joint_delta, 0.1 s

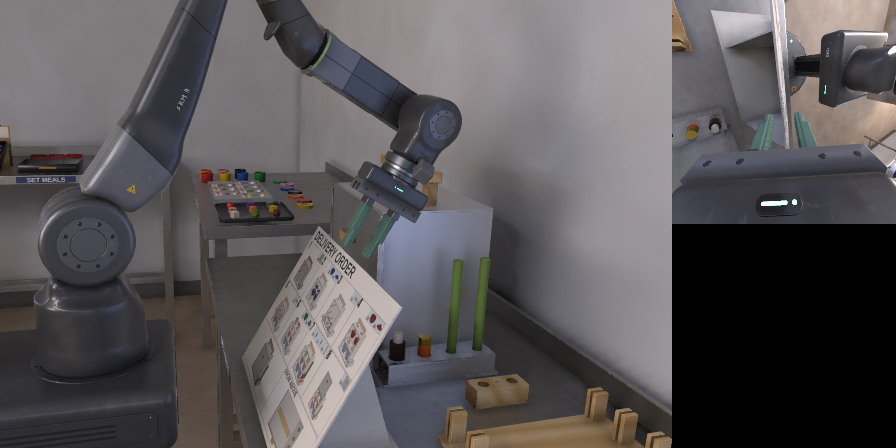R joints -9 36 82 5 90 -82, 460 18 1047, -49 0 -87, -87 0 49, 30. Torso joints 508. Base. Camera 169 -844 1306, 27 93 -24, 96 -27 3

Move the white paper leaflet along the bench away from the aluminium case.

R497467498502535506500 B500500500
